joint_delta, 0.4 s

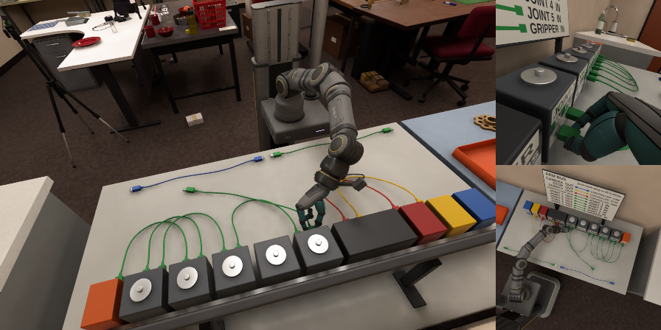R joints -16 58 -46 53 -1 46 104, 698 -157 55, 55 -3 -84, -6 -100 0, 3, tips 11 29 104, 13 52 105, 5 38 53. Torso joints 389. Base. Camera 956 -328 611, -69 7 -72, 20 98 -9

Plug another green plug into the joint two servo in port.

R523531508434507525504497t506533482i508466479m500500500 B500500500
